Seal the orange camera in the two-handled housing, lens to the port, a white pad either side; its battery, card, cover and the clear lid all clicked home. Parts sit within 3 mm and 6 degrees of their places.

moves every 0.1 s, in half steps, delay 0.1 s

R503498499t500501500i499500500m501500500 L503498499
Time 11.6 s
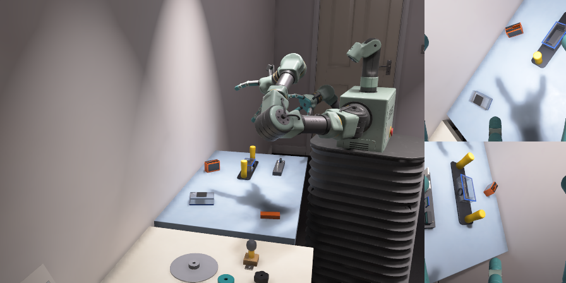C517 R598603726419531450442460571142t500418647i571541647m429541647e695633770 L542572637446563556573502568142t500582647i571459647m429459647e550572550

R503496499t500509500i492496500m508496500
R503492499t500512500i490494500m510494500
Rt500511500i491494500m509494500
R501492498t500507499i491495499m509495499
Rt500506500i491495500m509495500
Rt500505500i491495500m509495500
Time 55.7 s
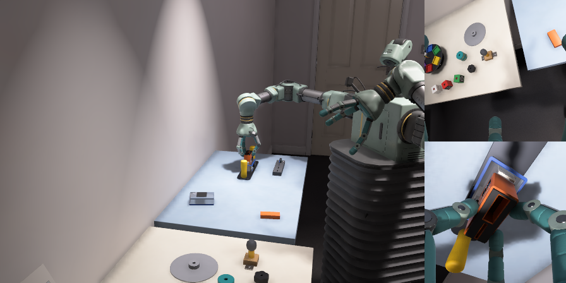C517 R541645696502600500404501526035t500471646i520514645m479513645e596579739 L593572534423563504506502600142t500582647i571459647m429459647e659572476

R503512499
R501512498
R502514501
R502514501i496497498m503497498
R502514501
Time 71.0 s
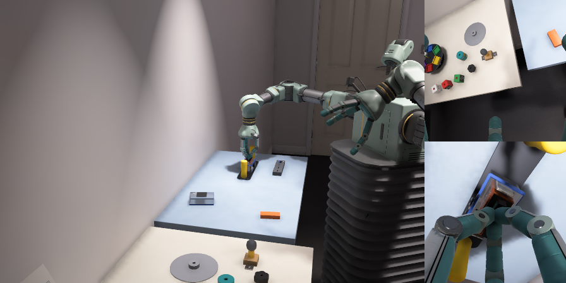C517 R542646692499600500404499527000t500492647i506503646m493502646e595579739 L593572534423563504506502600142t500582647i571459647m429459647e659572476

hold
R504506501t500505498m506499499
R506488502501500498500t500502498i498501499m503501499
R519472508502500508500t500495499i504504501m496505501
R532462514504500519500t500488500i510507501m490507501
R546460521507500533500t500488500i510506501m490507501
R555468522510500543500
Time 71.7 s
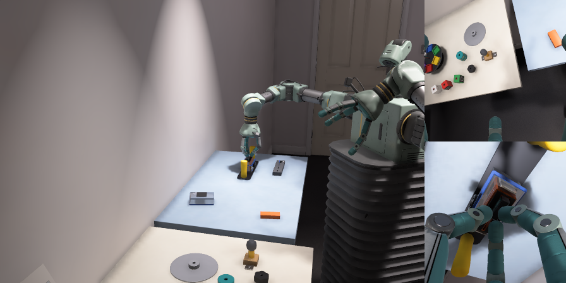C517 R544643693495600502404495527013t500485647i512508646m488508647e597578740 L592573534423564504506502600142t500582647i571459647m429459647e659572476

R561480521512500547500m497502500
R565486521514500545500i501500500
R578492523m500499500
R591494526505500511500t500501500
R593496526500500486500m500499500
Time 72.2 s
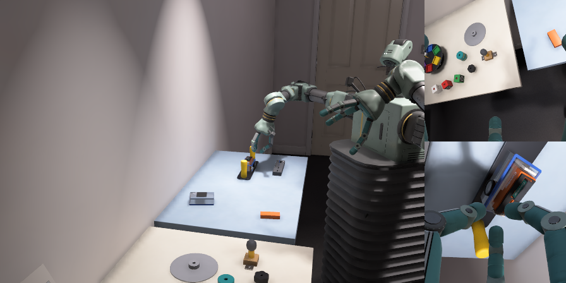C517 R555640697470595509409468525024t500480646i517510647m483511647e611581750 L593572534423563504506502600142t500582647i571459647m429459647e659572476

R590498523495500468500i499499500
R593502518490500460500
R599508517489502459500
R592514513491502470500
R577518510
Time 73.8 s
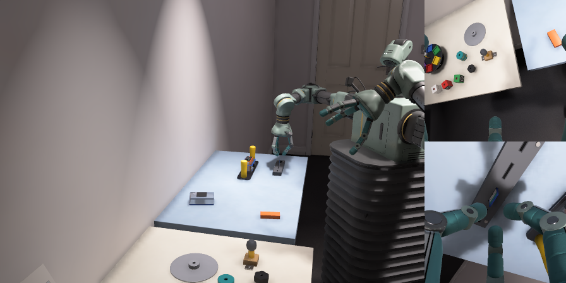C517 R581648702496600502404496527022t500481646i516510647m483510647e627586756 L593572534423563504506502600142t500582647i571459647m429459647e659572476

R499552502
R502532501
R503516499
hold
hold
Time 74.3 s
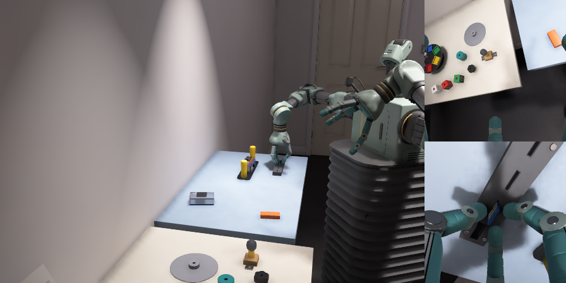C517 R581657703500600501404500527022t500481646i516510647m483510647e625586756 L593572534423563504506502600142t500582647i571459647m429459647e659572476

hold
hold
hold
R500498500
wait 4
R502498497t500504501i495497500m505497500
R502498497497502501500
Rt500505500i495497500m505497500
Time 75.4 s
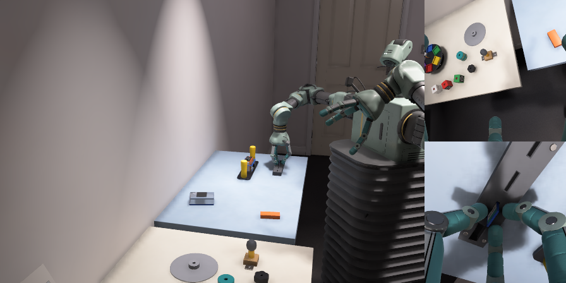C517 R580657703500600501404500527018t500483647i514508647m485509647e625586756 L593572534423563504506502600142t500582647i571459647m429459647e659572476

Rt500506499i495497499m505497499
R503498499t500506500i495497500m505497500
R503498499500500500500t500505500i495497500m505497500
Rt500501500i495497500m505497500
Rt500502499i498498499
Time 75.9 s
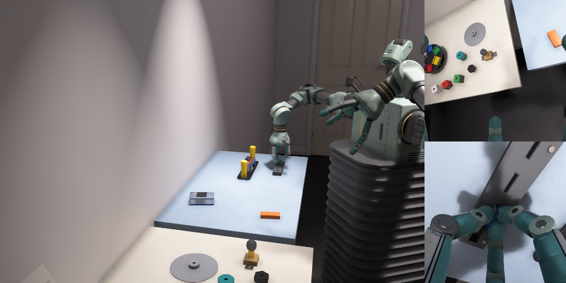C517 R580657702500600499404500528004t500490647i508505648m492505647e625586756 L593572534423563504506502600142t500582647i571459647m429459647e659572476

Rt500505497i495496496m505497496
Rt500507497i494496496m505496496
hold
hold
Ri494495497
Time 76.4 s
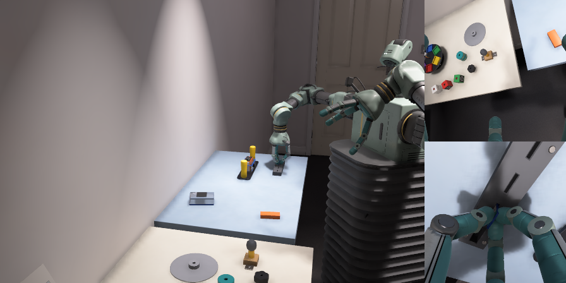C517 R580658702500600500404500528001t500490647i507504647m493505647e625586756 L593572534423563504506502600142t500582647i571459647m429459647e659572476

hold
hold
R503492499
R503476499
R498456499
R477438502502500504500
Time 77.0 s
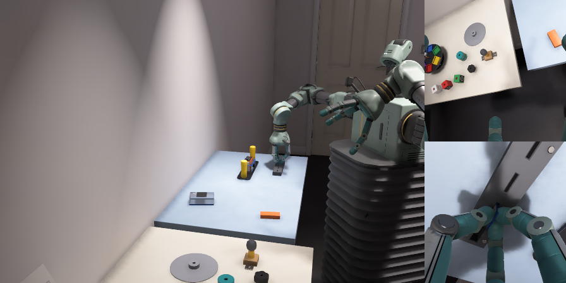C517 R580656702500600500404500527001t500490647i506504647m493505647e625586756 L593572534423563504506502600142t500582647i571459647m429459647e659572476

R453430502505500511500
R434434502509500523500
R426446499513500535500
R431460500517500543500
R435468498517500547500
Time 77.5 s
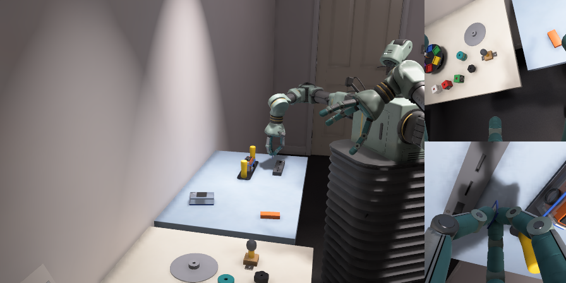C517 R571645703489599504404488527001t500490647i506504647m493505647e622584755 L593572534423563504506502600142t500582647i571459647m429459647e659572476

R427468495514498540500e471488486
R416466493e460480481
R415466494499498502500e445470471
R422472494492500480500i495494496m504495497e434468466
R434476495486500462500e428468460
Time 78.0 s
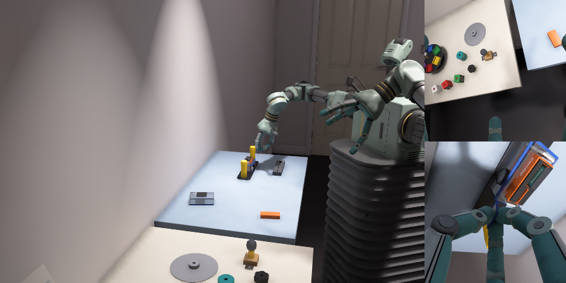C517 R556640702472595510408470525001t500490647i506504647m493505647e617582752 L593572534423563504506502600142t500582647i571459647m429459647e659571476

R442480493484500456500
R446486491486500455500
R449494490488500461500
R462510492492500473500
R480522494
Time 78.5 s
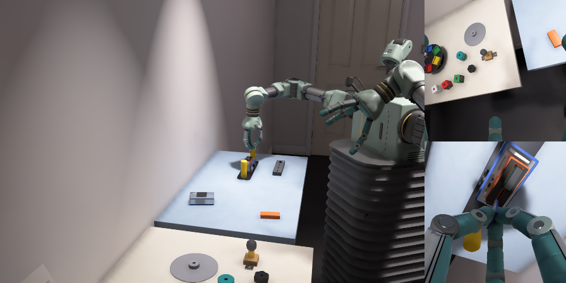C517 R545638701498600502404497527001t500490647i506504647m493504647e603577745 L593572534423563504506502600142t500582647i571459647m429459647e659572476

R492522497
hold
hold
hold
hold
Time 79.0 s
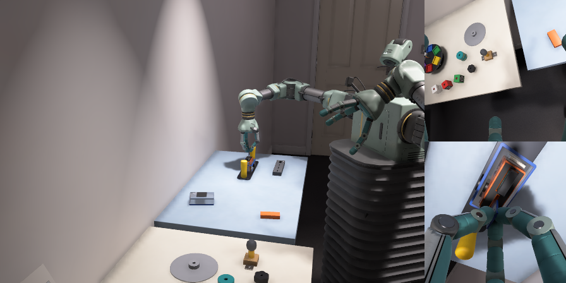C517 R543641700502600500404502527001t500490647i506504647m493504647e599577742 L593572534423563504506502600142t500582647i571459647m429459647e659572476

R503498499
R503500499497502501500
R503502499496502502500
R503506499
R503510499496500502500
R503512499i496495497m503495498
R503514499
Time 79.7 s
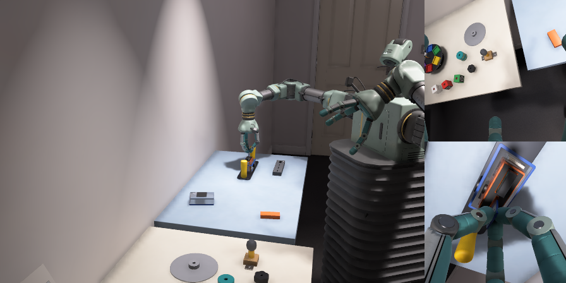C517 R543642700501600498404502528001t500490647i506504647m493504647e600578742 L593572534423563504506502600142t500582647i571459647m429459647e659572476

R503514499
R503512499
R501508498
R503504499
hold
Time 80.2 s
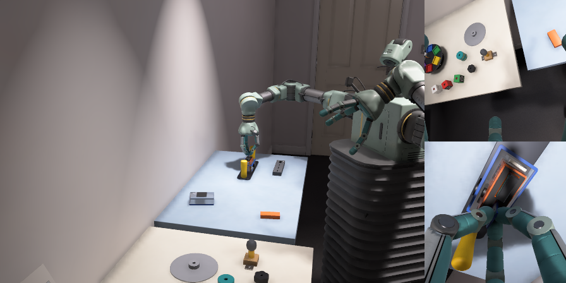C517 R543645700501600497404502527001t500490647i506504647m493504647e600579743 L593572534423563504506502600142t500582647i571459647m429459647e659572476

hold
Rt500509496i495494496m505494496
Rt500512494i490491492m510491493
R503504499t500513493i488489491m511490492
R503508499m511490492
R501514498
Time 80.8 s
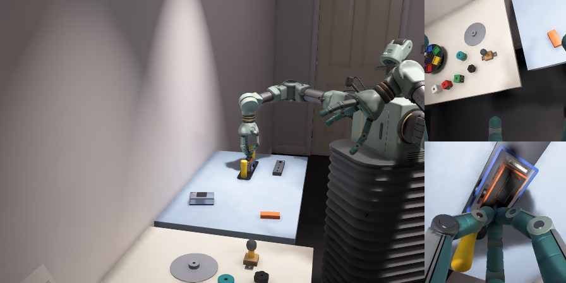C517 R543645700501600497404502527000t500491647i506503646m493504646e600579743 L593572534423563504506502600142t500582647i571459647m429459647e659572476

R500516500
hold
hold
hold
hold
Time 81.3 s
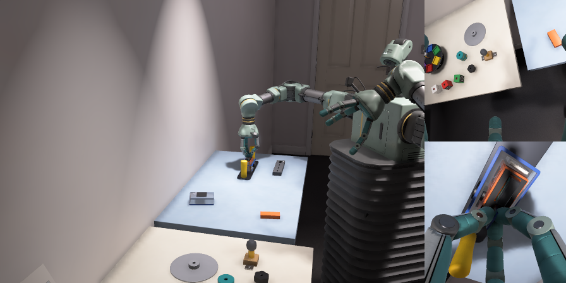C517 R543647700501600497404502527000t500491647i506503646m494503646e600580742 L593572534423563504506502600142t500582647i571459647m429459647e659572476

R502498501t500506497i494494496m505495496
R502494501t500499500i499500500m501500500
Rt500499500i501501500m499501500
Rt500498500i502501500m498501500
Rt500497499i503502499m497502499
R503492499t500496500i505503500m495502500
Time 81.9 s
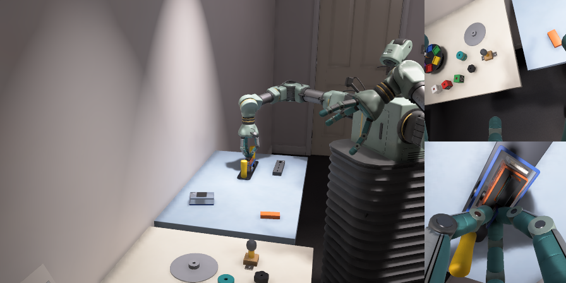C517 R543647700501600498404502527004t500488647i507505647m492505647e600580742 L593572534423563504506502600142t500582647i571459647m429459647e659572476

R503474499t500497500
R504454498t500499500
R508452498503500502500t500501500m499501500
R513464499506500502500i501500500
hold
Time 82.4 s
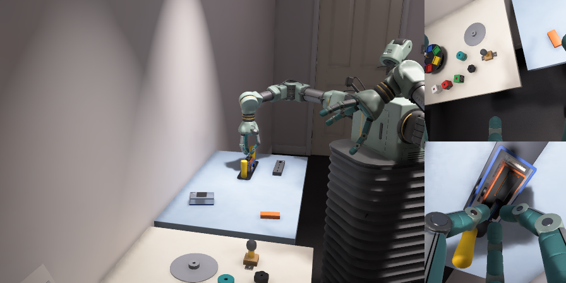C517 R543643700501600498404501527013t500485647i512507647m488507647e600578743 L593572534423563504506502600142t500582647i571459647m429459647e659572476

hold
hold
R503496499
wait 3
Rt500505500i496498500m503498500
Rt500506500i495497500m504498500
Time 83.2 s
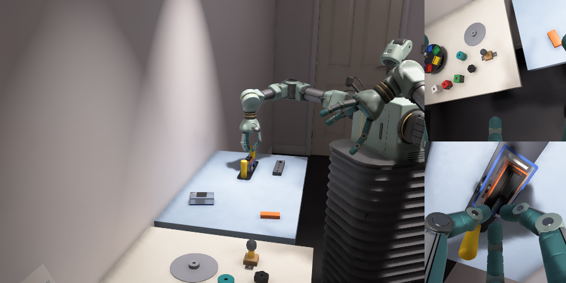C517 R545641700500600500404500527013t500486647i513507647m488507646e601577743 L593572534423563504506502600142t500582647i571459647m429459647e659572476

Rt500506500m504498500
Rt500506500i495497500m504498500
R503498499t500505500i495497500m504497500
R503506499m504497500
R503514499t500504498i496497497m503498498
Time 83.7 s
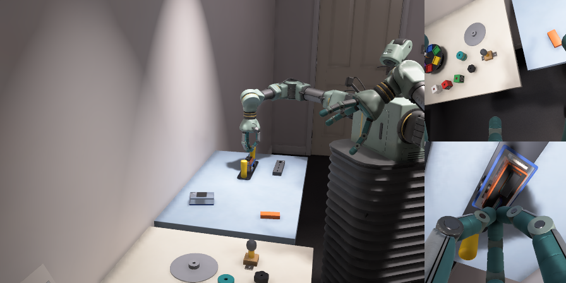C517 R545641700500600500404500527000t500493648i507505648m492505647e601577743 L593572534423563504506502600142t500582647i571459647m429459647e659572476

R503522499t500506497i494496496m505497497
R503526499i494496496m505497497
R503528499i493495496m506496497
R502526501
R503526502
